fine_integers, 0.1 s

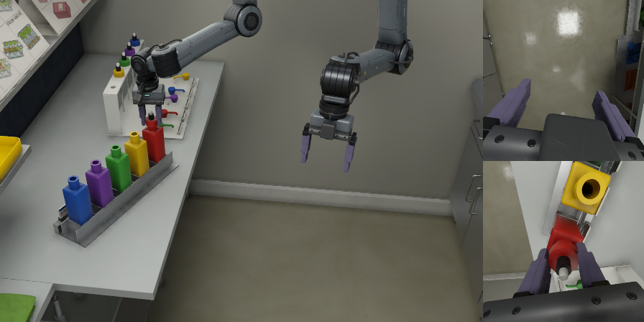R 391 -298 198, -1 0 -100, 70 -72 0, 39. L 343 352 359, 16 7 -99, 42 -91 0, 94. Base. Camera 1275 989 1183, -57 -57 -60, -71 70 1
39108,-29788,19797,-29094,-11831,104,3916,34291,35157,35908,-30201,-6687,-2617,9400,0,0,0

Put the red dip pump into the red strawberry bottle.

39106,-29791,19597,-29096,-11836,92,5216,34269,35179,35889,-30201,-6688,-2616,9400,-6,-6,0
